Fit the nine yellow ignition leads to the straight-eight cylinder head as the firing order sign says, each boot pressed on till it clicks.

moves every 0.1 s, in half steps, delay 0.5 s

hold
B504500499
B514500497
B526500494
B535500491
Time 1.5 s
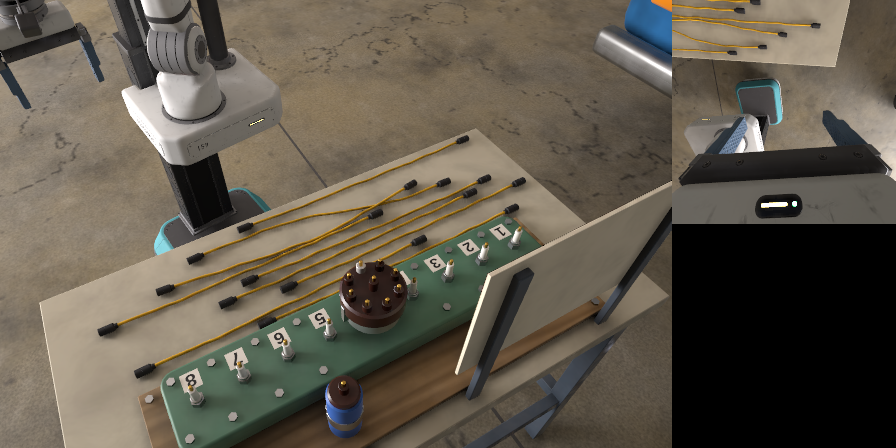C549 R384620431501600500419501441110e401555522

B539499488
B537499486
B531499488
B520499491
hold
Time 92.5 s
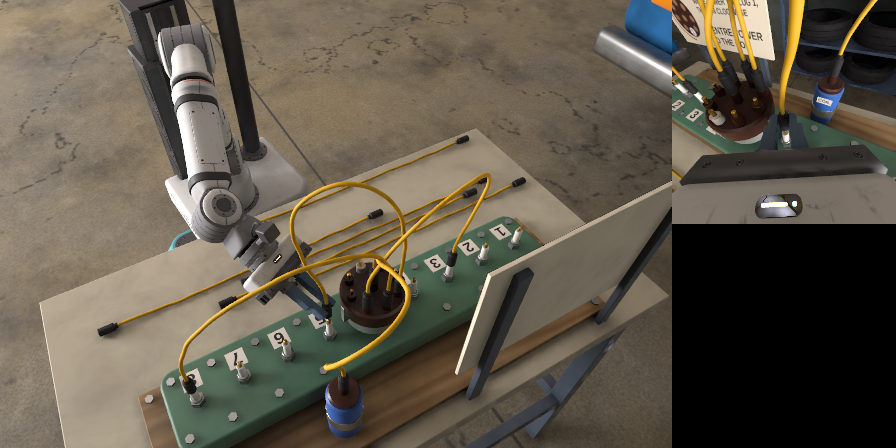C549 R493679360575548455448501415014e424629474

R498514500502500500500
R500518500
R502520500501498502500
R502524500501498504500
R502530499503500505500
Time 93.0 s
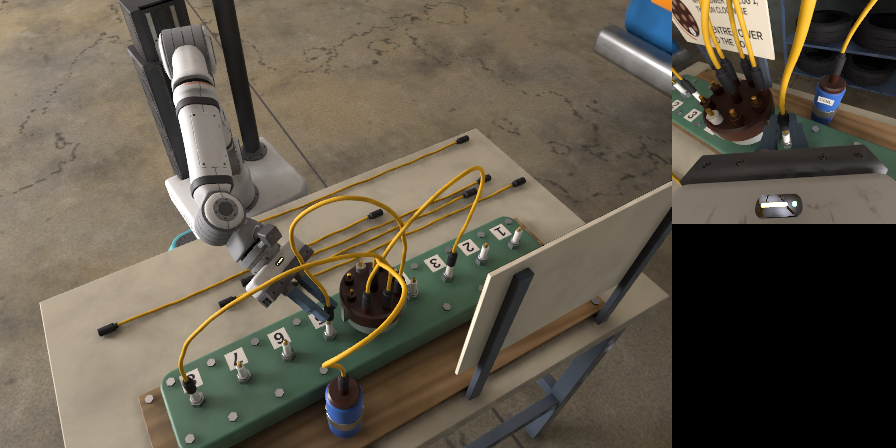C549 R493680360575548454448501415014e424629474

R503534497505500505500
R503536497
R505538497504500507500
R505540497
hold
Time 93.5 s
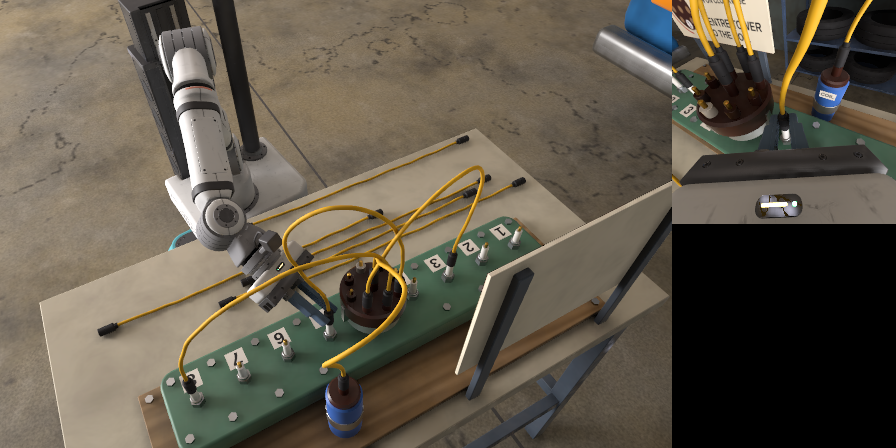C549 R493683360575549455448501415014e425629472

hold
R503526497505500505500
R502514499503500503500
R500504498502500500500
R500496500500500498500
R500494500
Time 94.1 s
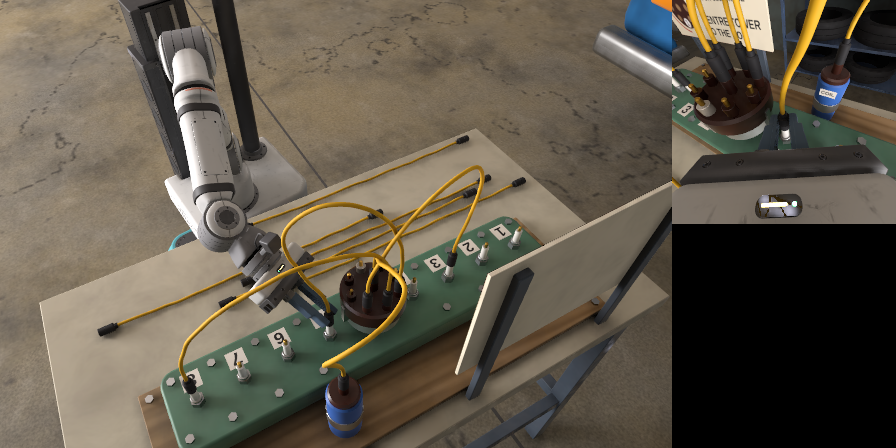C549 R493684360575548455448501415014e425630472

R500494500498500500500
hold
hold
hold
R500496500500500500510
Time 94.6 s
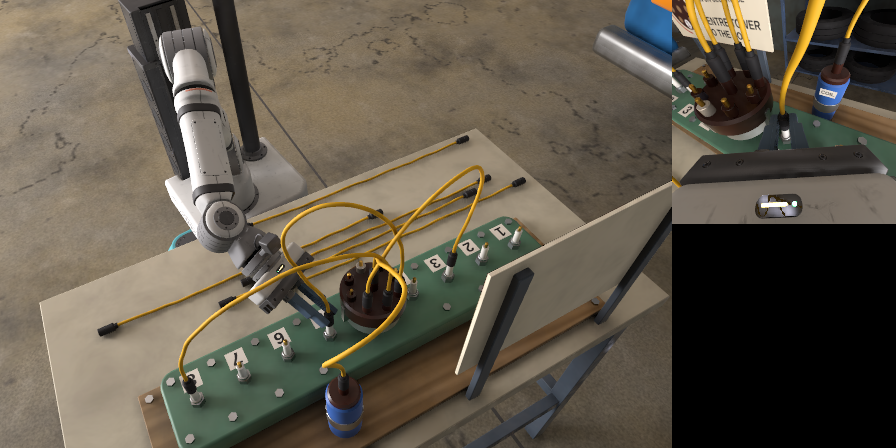C549 R493684360575548455448502415014e425630473

R498500500
R498500501
R493502504
R480490514500498502500
R470484521500496506500
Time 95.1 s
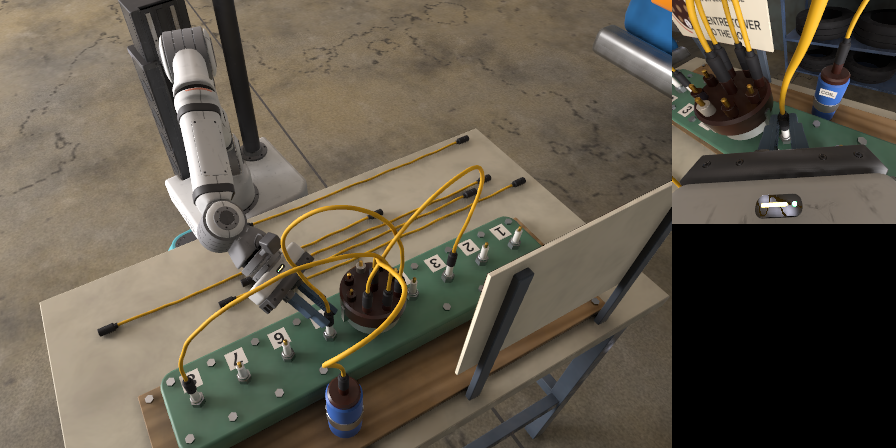C549 R493684360575549455448501415017e425629473

R469486525500492516500
R475496527502486525500
R479504526500484531500
R481506526500484533500
R483508527500482533500
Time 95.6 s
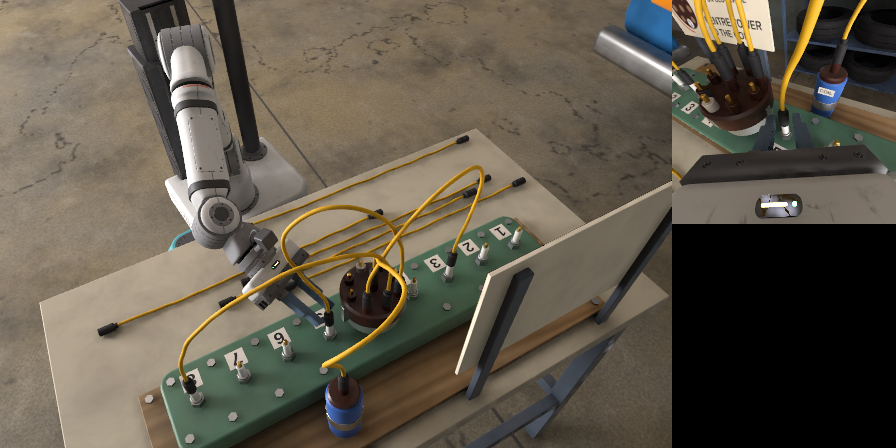C549 R489682363575550456449500414024e423628475

R483510527502482533500
R483514527502482533500
R485512527500482533500
R485512525500484533500
R487512526500484533500
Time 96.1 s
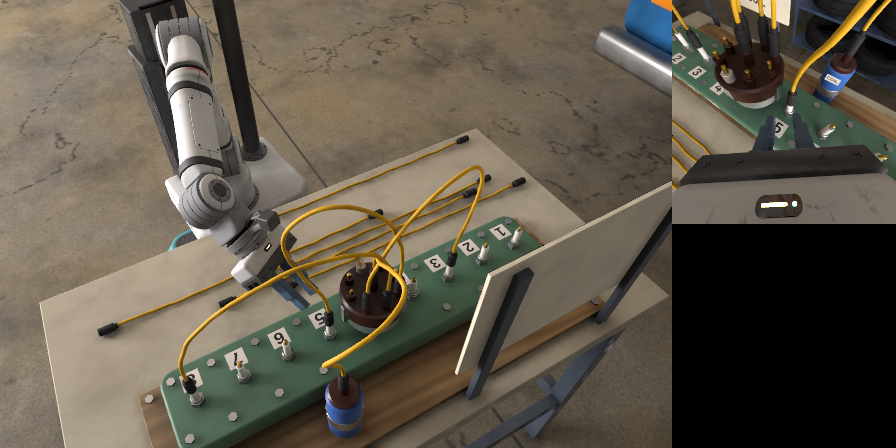C549 R483682370564569466464488408024e422627478

R487514526502482533500
R485514525502482533500
R487516526500482533500
R487516528500482533500
R487514526500484533500
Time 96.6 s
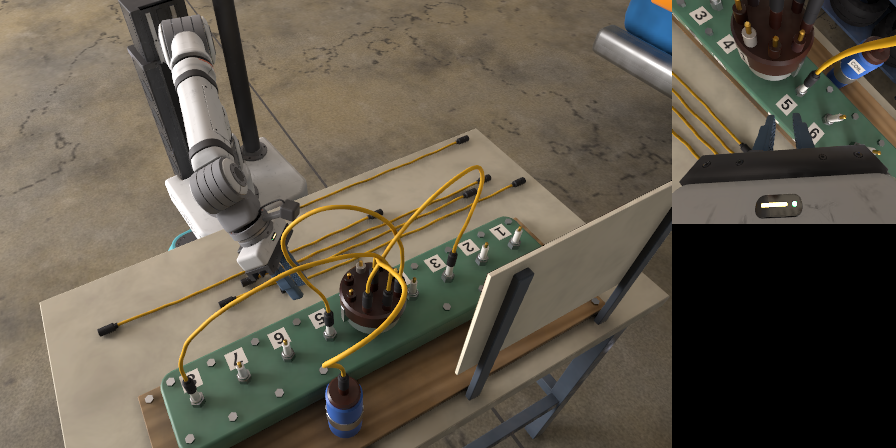C549 R479686377545586475483480403024e424627479

R486514523500484533500
R488516524502482533500
R488518524502482533500
R488518524500484533500
R488520524500484533500
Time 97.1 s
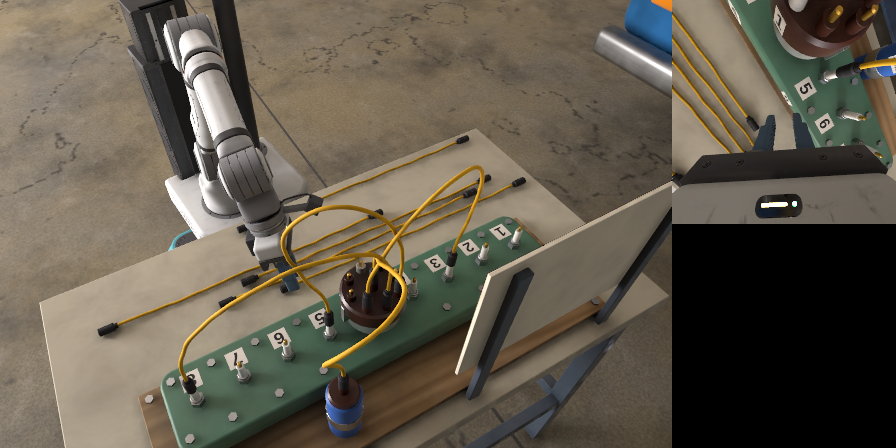C549 R476690384520596480506479402024e427627480

R490522522500482533500
R491522518500482533500
R492524516500484533500
R493526513500484531500
R496526509501484529500
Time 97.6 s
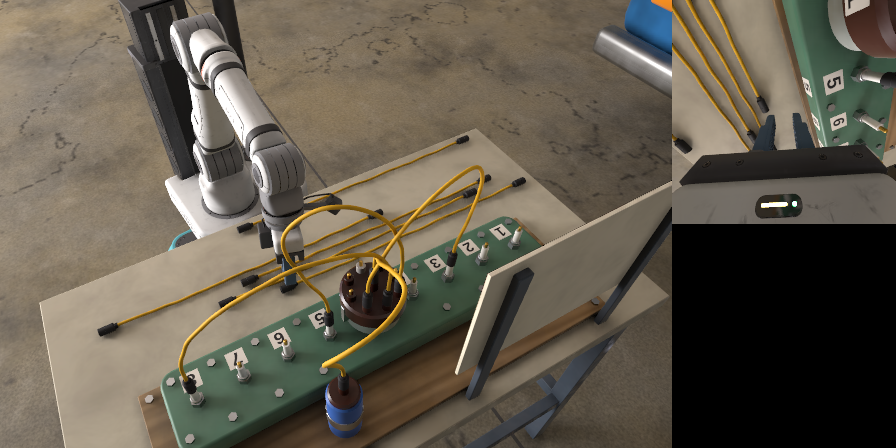C549 R472695390493598482527484405024e430627481

R496524507502486525500
R496526507501490519500
R494528509501494513500
R497518505
R500506502
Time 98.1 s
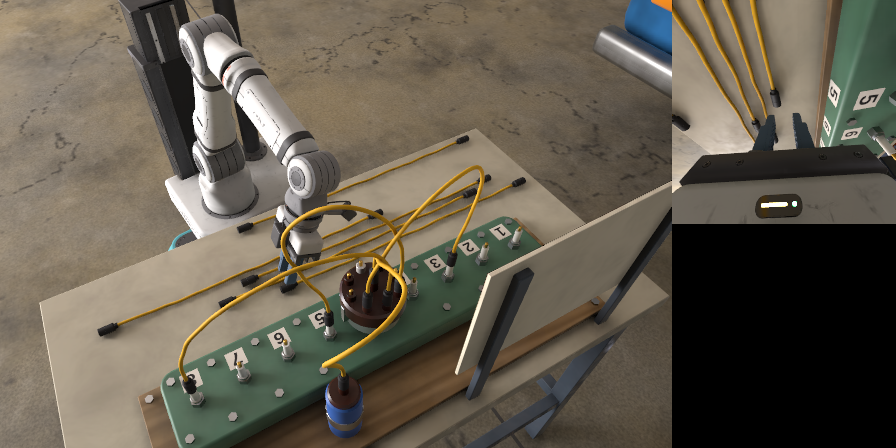C549 R470701394468593479545495411024e435629480

hold
hold
R500512500497502505500
R500524498494504509500
R500536498
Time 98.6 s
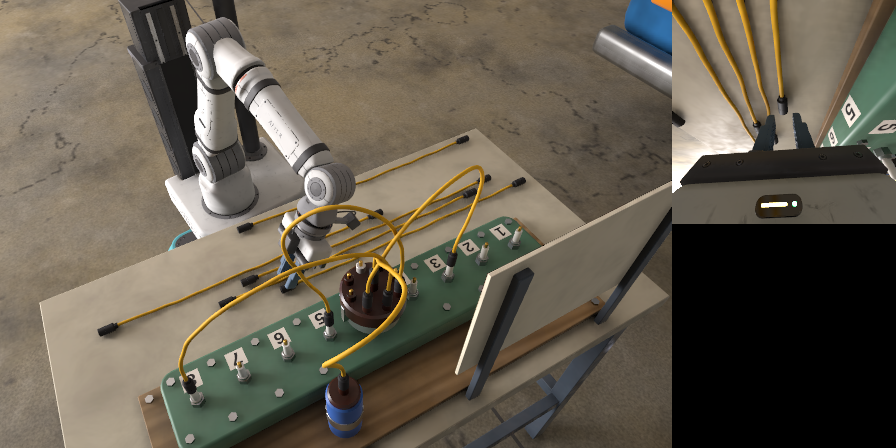C549 R469706395460589478549500413024e437629479

R500534500
R500522502
R500508500
R500502500500500500500
hold
R500502500500500500476
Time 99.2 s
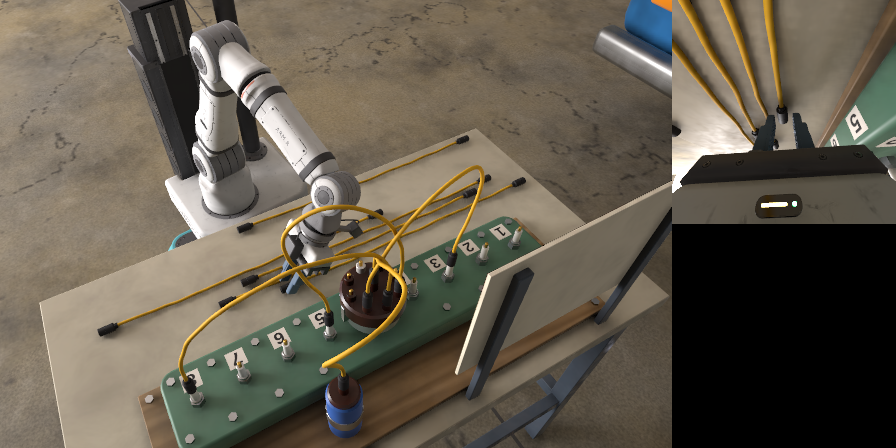C549 R469713395456587476548500412024e440631477

hold
hold
hold
hold
hold
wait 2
